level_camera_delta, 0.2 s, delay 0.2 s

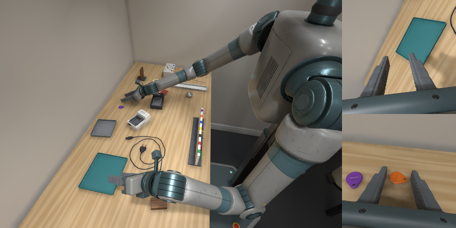R -308 785 951, -83 52 22, 25 0 97, 51. L -172 609 274, -74 57 34, 66 58 47, 42. Base. Camera 802, 3 70 71, 100 -4 0

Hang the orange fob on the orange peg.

R500500500500500500485 L500500500 B500500500
